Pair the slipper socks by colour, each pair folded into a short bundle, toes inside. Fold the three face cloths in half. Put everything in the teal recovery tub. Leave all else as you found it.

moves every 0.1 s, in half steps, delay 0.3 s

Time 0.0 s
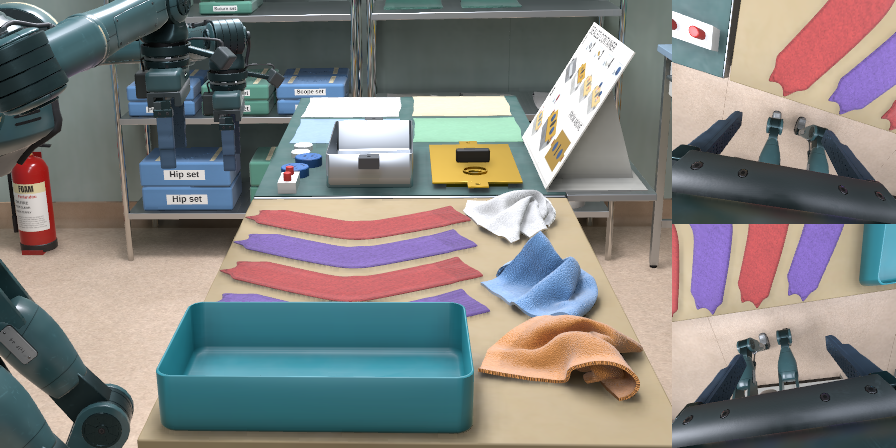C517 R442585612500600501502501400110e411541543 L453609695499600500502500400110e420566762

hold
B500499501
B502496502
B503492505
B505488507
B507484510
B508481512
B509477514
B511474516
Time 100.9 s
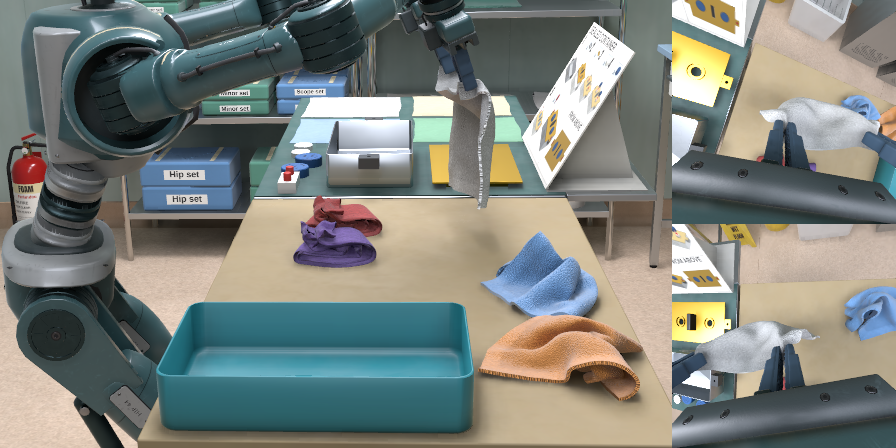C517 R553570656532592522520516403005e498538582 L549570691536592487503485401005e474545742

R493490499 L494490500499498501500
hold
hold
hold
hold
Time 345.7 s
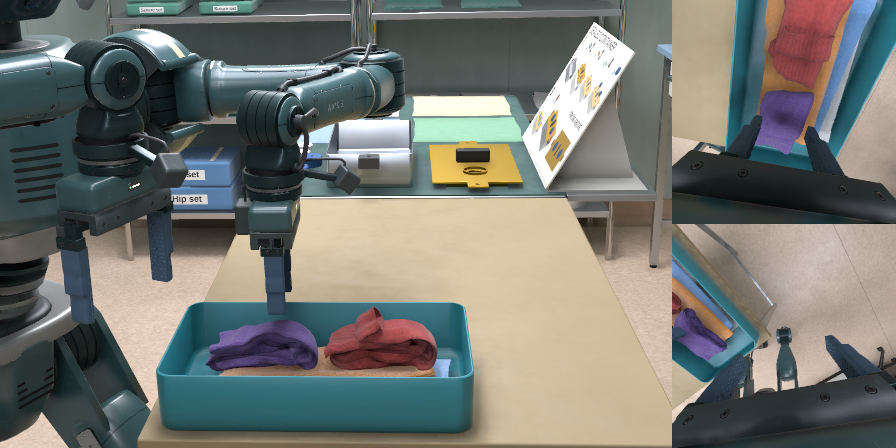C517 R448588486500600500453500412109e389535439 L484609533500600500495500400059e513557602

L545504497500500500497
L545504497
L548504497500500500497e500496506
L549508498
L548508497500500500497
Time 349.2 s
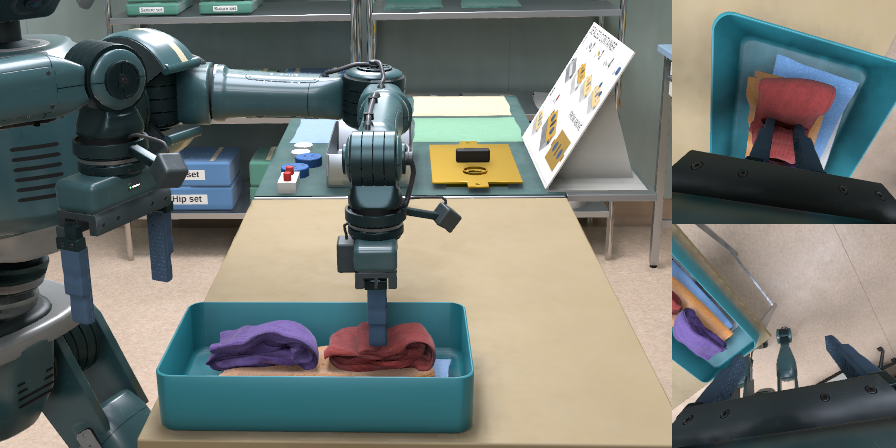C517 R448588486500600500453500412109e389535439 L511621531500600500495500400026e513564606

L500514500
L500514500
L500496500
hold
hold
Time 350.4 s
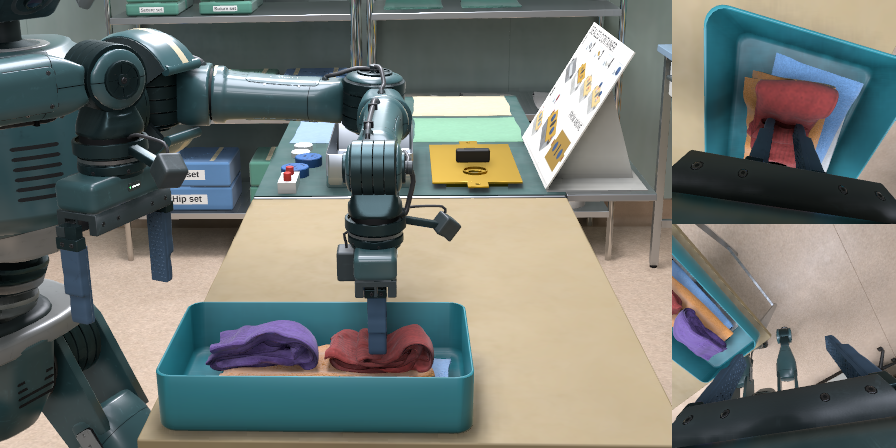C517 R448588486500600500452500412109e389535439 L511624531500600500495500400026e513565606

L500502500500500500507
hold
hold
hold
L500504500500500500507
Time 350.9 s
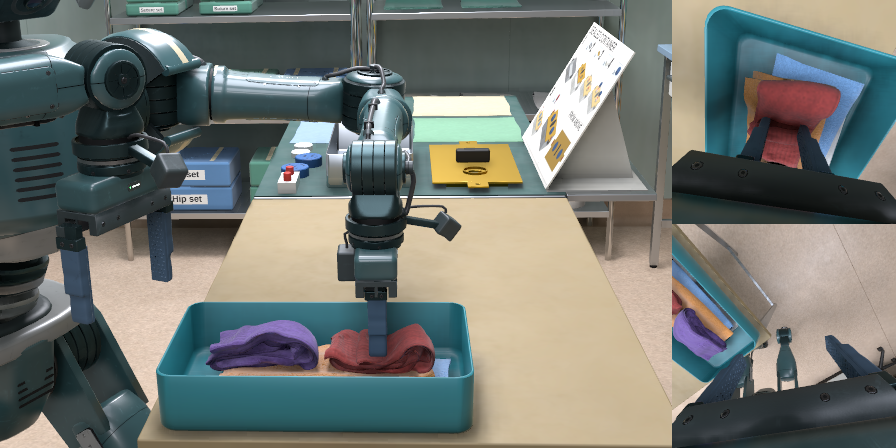C517 R448588486500600500452500412109e389535439 L511624531500600500495500400041e513565606

hold
hold
hold
L501502499500500500507
hold
hold
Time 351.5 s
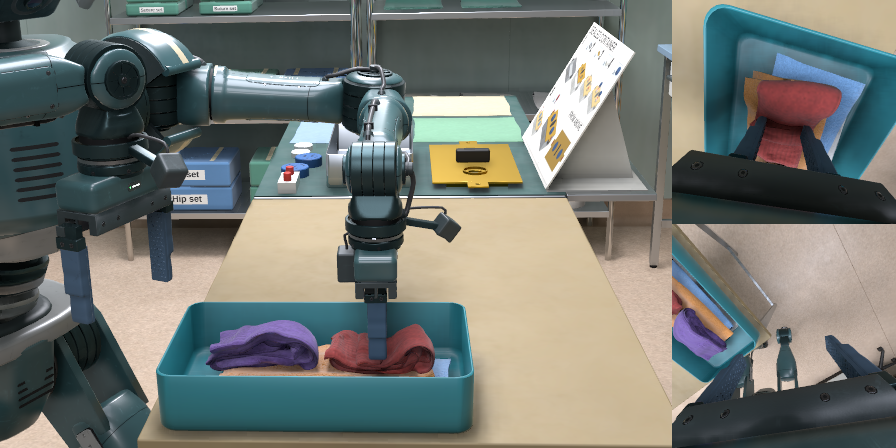C517 R448588486500600500453500412109e389535439 L511624531500600500495500400048e513565606

L500502500
L500504500500500500507
hold
hold
hold
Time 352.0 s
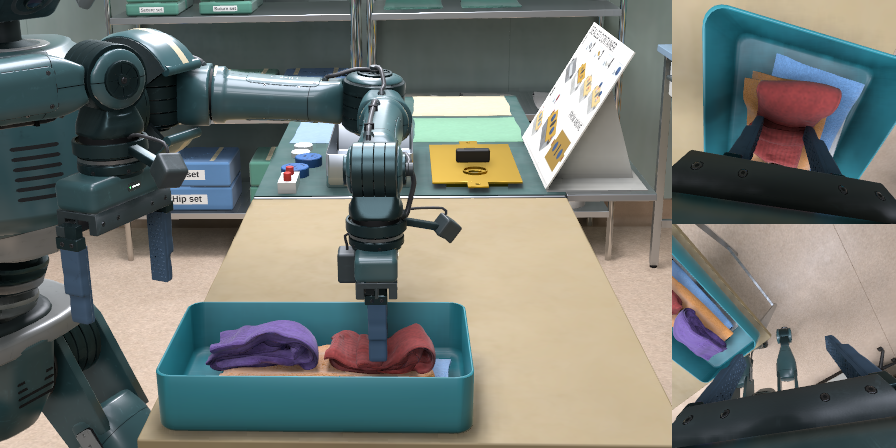C517 R448588486500600500453500412109e389535439 L511624531500600500495500400059e513565606

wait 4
L497486500
L497468500
L494454500
L492450500500500500515
L492448500
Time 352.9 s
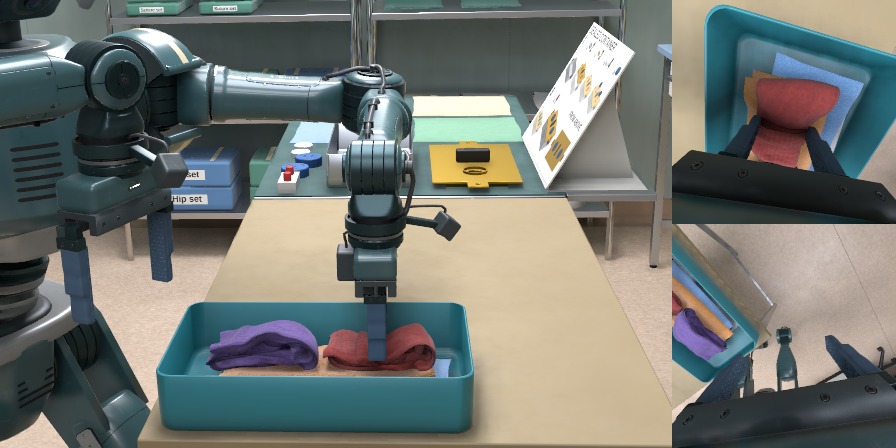C517 R448588486500600500452500412109e389535439 L511623531500600500495500400062e513565606

L490448501500500500529
L487448501
L486450503500500500525
L487454504e499472499
L489462503
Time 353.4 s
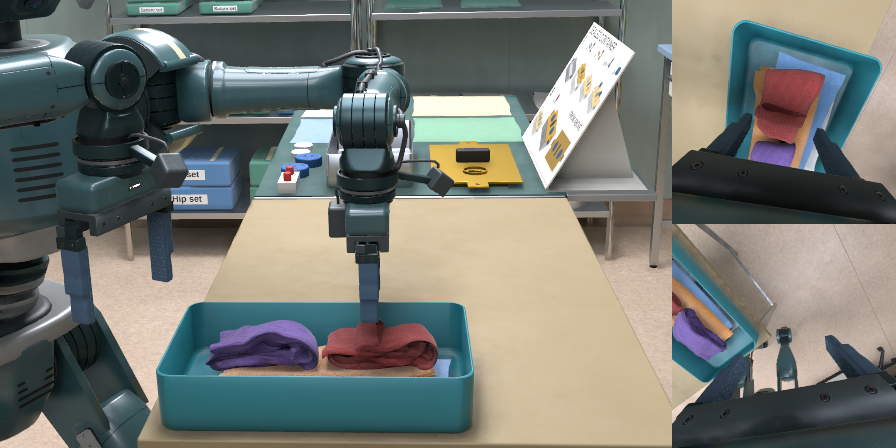C517 R448588486500600500452500412109e389535439 L509609531500600500495500400090e514559606

L494478503
hold
hold
hold
L496498516
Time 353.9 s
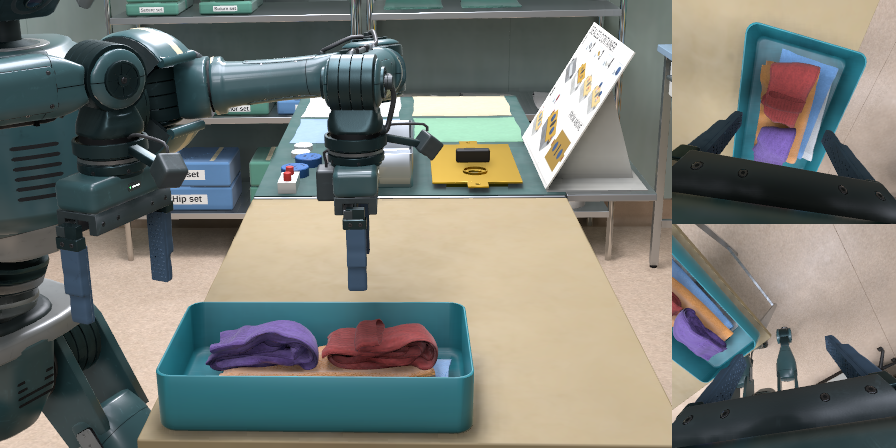C517 R448588486500600500453500412109e389535439 L506600532500600500495500400110e513554606

L490496535
L486492559
L481488576
L479486584
L479486586
L479486586501500501500
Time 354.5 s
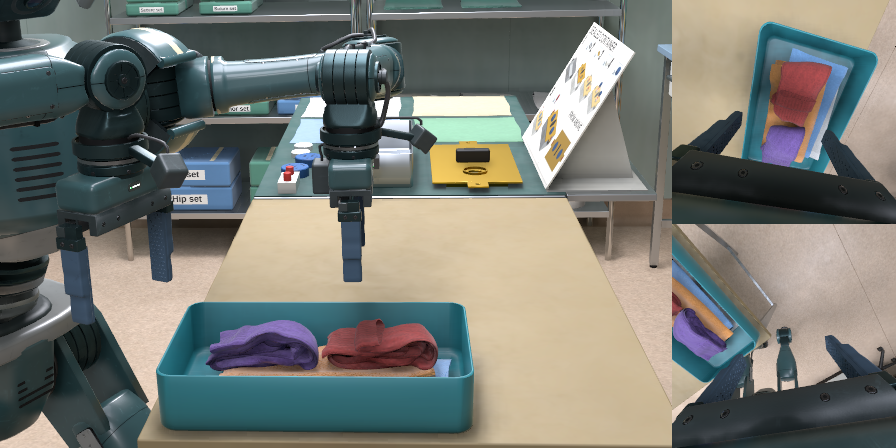C517 R448588486500600500453500412109e389535439 L504599539500600500495500400110e513554613

L479488586
L479488586
L479488586
L479488584
L479486584
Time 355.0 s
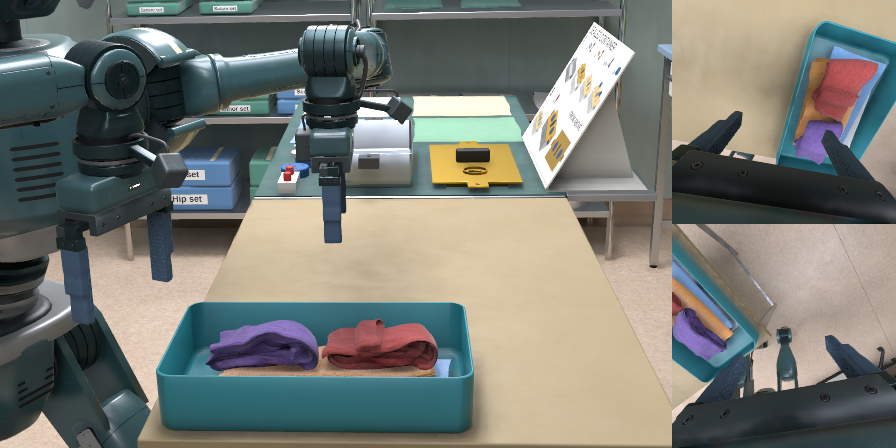C517 R448588486500600500453500412109e389535439 L499595562500600500495500400110e509554635

L479486586
L479488586
L479488586
L479488581
L483490565
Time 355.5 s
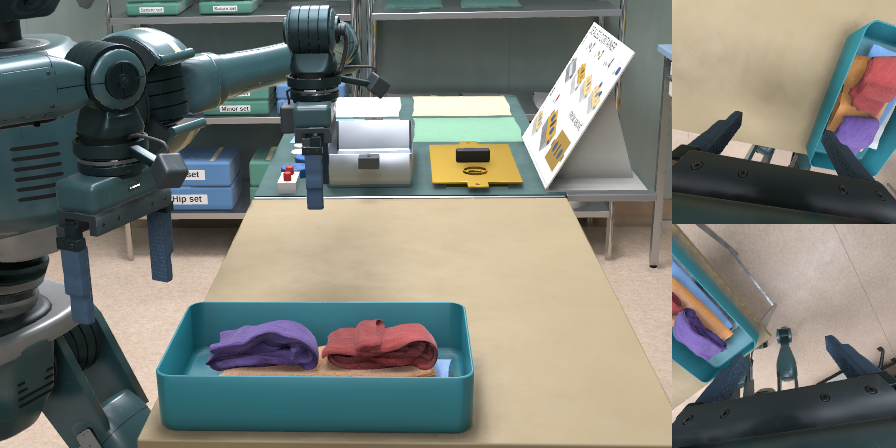C517 R448588486500600500452500412109e389535439 L493591584500600499495499400110e496555658

L489492545
L496496524
hold
hold
hold
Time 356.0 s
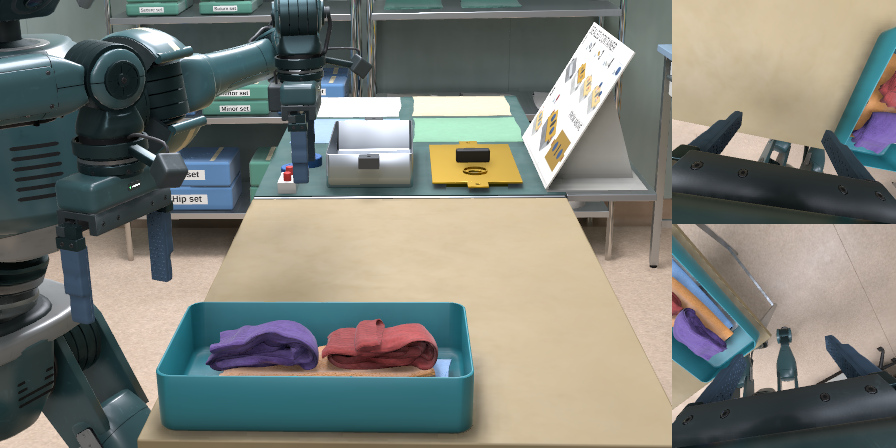C517 R448588486500600500452500412109e389535439 L488588603500600499495499400110e478558674

hold
hold
hold
hold
hold
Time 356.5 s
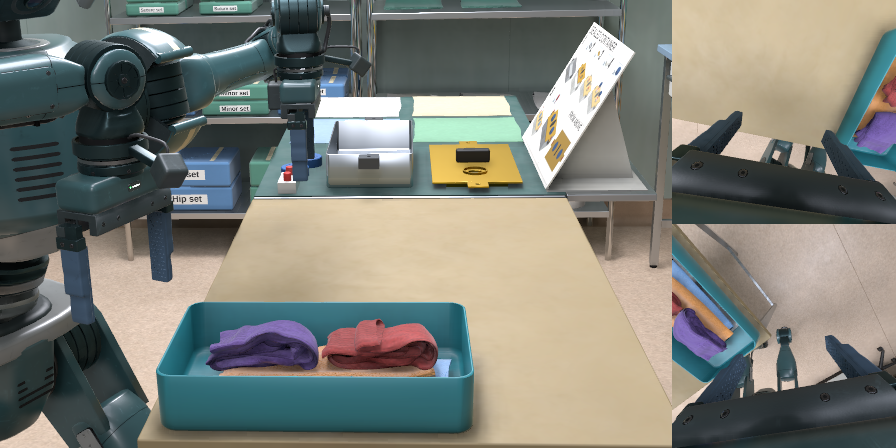C517 R448588486500600500452500412109e389535439 L488588604500600500495500400110e478558675

hold
hold
hold
hold
hold
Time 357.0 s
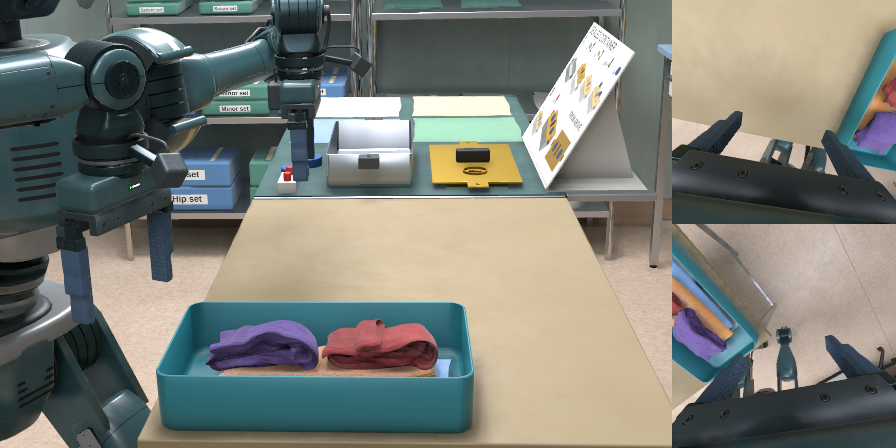C517 R448588486500600500453500412109e389535439 L488588604500600500495500400110e478558675

done
